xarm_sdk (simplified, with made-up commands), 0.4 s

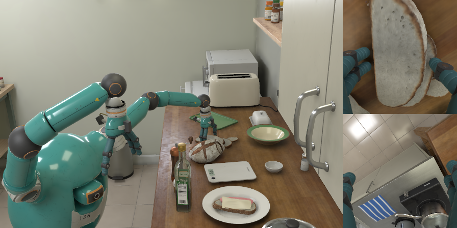R 451 -141 1302, 0 0 -100, 0 100 0, 126, tips 0 -75 146, 12 74 147, -12 74 147. L 233 833 928, 6 17 -98, 8 98 18, 85, tips 0 52 146, 12 -50 147, -12 -50 147. Base. Camera 1199 -972 1867, -52 77 -36, 84 54 -4
right.set_servo_cartesian([451.4, -141.1, 1301.7, 179.9, 0.1, -180.0])
right.set_gripper_position(850)
right.move_thumb(0.0, -74.9, 145.6)
right.move_index(11.5, 73.6, 146.7)
right.move_middle(-11.5, 73.6, 146.7)
left.set_servo_cartesian([233.4, 832.5, 928.2, 169.8, 2.7, 175.0])
left.set_gripper_position(572)
left.move_thumb(0.0, 51.6, 145.6)
left.move_index(11.5, -50.3, 146.8)
left.move_middle(-11.5, -50.3, 146.6)
base.move(0.0, 0.0, 0.0)

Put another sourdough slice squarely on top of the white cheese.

right.set_servo_cartesian([451.3, -141.0, 1301.7, 179.9, 0.1, -180.0])
left.set_servo_cartesian([232.8, 833.1, 921.2, 169.8, 2.7, 174.9])
left.set_gripper_position(573)
left.move_thumb(0.0, 51.2, 145.8)
left.move_index(11.5, -50.7, 146.1)
left.move_middle(-11.5, -50.3, 146.7)
base.move(0.0, 0.1, 0.0)
